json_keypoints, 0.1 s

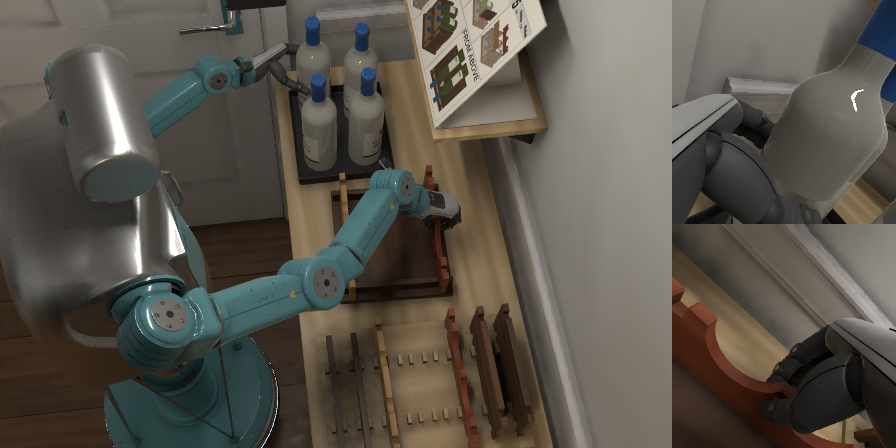R 632 -52 85, 1 -2 -100, 96 -27 1, 7, tips 15 36 125, 24 59 125, 7 58 126. L 506 356 158, 72 -56 -41, -61 -79 0, 67, tips 14 -7 124, 20 -89 125, 3 -89 125. Base. Camera 130 -742 1671, 17 43 -89, 93 -37 0
{"right": {"points": [631.2, -50.5, 205.0, 619.1, -48.6, 84.8, 645.4, -56.1, 85.1], "thumb": [15.4, 36.3, 124.6], "index": [23.6, 58.8, 125.2], "middle": [6.6, 58.4, 125.7]}, "left": {"points": [419.9, 423.6, 207.5, 479.6, 321.9, 158.5, 533.2, 390.9, 158.3], "thumb": [13.7, -6.9, 124.4], "index": [19.6, -89.5, 125.2], "middle": [2.7, -89.1, 125.2]}, "base": [0.0, 0.0, 0.000]}

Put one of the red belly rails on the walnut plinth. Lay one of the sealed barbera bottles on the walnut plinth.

{"right": {"points": [630.6, -51.4, 197.0, 622.1, -50.3, 76.9, 641.4, -55.8, 77.1], "thumb": [16.2, 48.6, 120.6], "index": [22.7, 53.5, 123.4], "middle": [6.1, 52.1, 123.1]}, "left": {"points": [418.4, 423.6, 209.8, 482.7, 327.7, 161.0, 527.2, 385.0, 161.1], "thumb": [20.6, -43.8, 117.4], "index": [20.0, -66.8, 123.4], "middle": [4.0, -75.4, 123.0]}, "base": [0.0, 0.1, 0.000]}
